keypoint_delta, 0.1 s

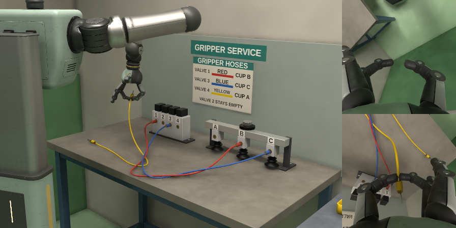R -180 412 1802, -10 99 9, -99 -11 11, 0, tips 0 -11 128, 23 76 146, 0 7 131, -23 75 146. L -769 414 1972, 11 99 6, -99 12 -10, 21, tips 0 20 129, 23 -101 130, 0 -19 131, -23 -103 129. Base. Camera 645, 0 25 97, 100 0 0

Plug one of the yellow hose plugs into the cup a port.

R546520477497501499507502502t500508495i500502499m500486490r500502499 L500500500496500500505499501t500500500i500499499m500500500r500500500 B500500500
